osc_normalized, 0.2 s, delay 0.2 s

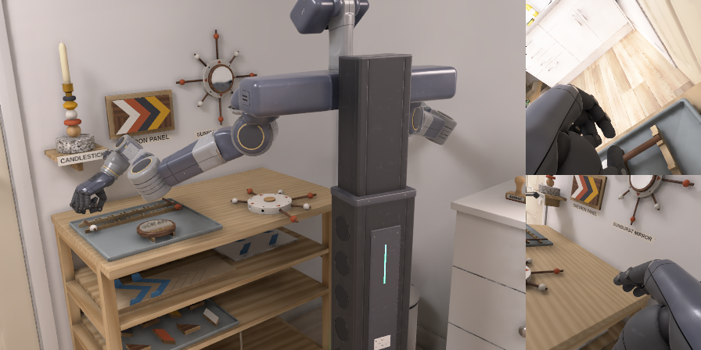R 545 -374 183, -7 59 -80, 64 64 42, 96, tips 15 -12 123, 21 106 124, 4 106 125, -13 107 122, -28 104 102. L 489 612 54, -5 15 -99, 26 -95 -16, 2, tips 18 -35 106, 18 -60 108, 6 -44 74, -10 -40 66, -22 -39 59. Base. Camera -1068 642 580, 90 -35 -27, -37 -93 -3

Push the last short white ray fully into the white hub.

[0.000, 0.000, 0.000, 0.000, 0.000, 0.000, -1.00, 0.000, 0.000, 0.000, 0.000, 0.000, 0.000, 0.000, 0.000, 0.000, 0.000, 0.000, 0.000, 0.000, 0.000, 0.000, -0.005, 0.007, -0.107, -0.004, -0.017, -0.013, 0.97, 0.000, 0.000, 0.000, 0.000, 0.000, 0.000, 0.000, 0.000, 0.000, 0.000, 0.000, 0.000, 0.000, 0.000, 0.000, 0.000, 0.000, 0.000]
